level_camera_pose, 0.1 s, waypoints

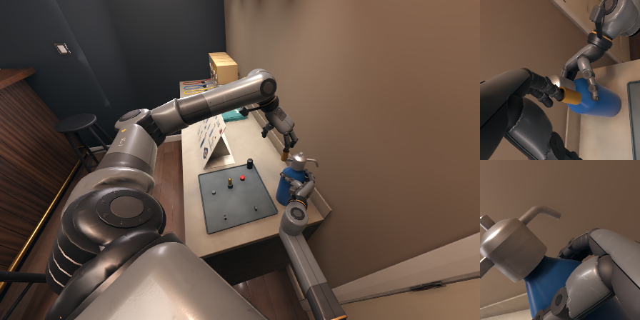R 235 514 443, -21 20 96, 98 -1 21, 82, tips 24 -9 123, 27 85 125, 6 94 125, -17 93 121. L 139 373 489, 3 96 29, -82 -14 55, 85, tips 17 4 123, 28 -97 125, 6 -98 125, -13 -40 67. Base. Head 36 44. Camera 691, 0 70 72, 100 0 0
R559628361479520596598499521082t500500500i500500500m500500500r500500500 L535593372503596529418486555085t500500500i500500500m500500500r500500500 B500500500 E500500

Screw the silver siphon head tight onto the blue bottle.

R560633361479522595598500521068t495543502i498473496m500485499r501493501 L535592373503596528418486555087t500503500i500501501m500496500
